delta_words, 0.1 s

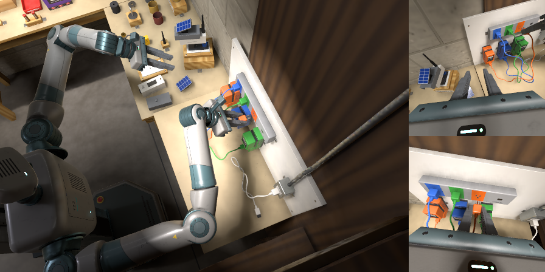R 108 1005 451, 67 69 26, 36 0 -93, 24. L -171 960 688, 76 64 12, 16 0 -99, 39. Base. Camera 1278, -3 93 36, 100 3 0

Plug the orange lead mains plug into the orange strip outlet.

R right 1 away 1 close 24 L right 0 B500500500
